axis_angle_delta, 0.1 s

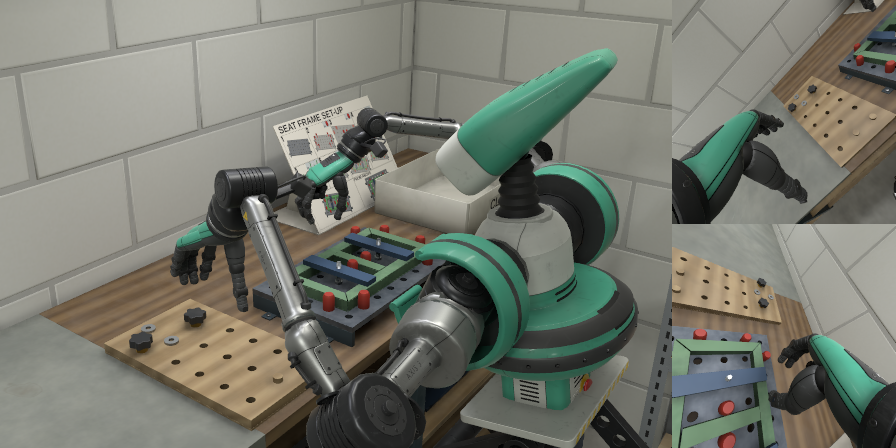R 540 -109 180, 2 1 -100, 60 80 2, 45, tips 15 16 124, 24 76 125, 7 76 125, -10 41 66, -21 39 59. L 360 381 271, 0 0 -100, -97 24 0, 96, tips 15 12 123, 21 -106 124, 4 -106 125, -13 -107 122, -28 -104 102. Base. Camera -364 1082 804, 54 -74 -40, -81 -59 1

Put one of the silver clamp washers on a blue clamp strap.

right position: 0.0 0.1 0.1; rotation: -0.98 -0.18 0.00 0.1; thumb: 0.0 0.0 0.0; index: 0.0 0.0 0.0; middle: 0.0 0.0 0.0; ring: 0.0 0.0 0.0; little: 0.0 0.0 -0.1
left position: 0.0 0.1 0.0; rotation: -0.98 -0.19 0.03 0.1
base: -0.5 4.3 0.0
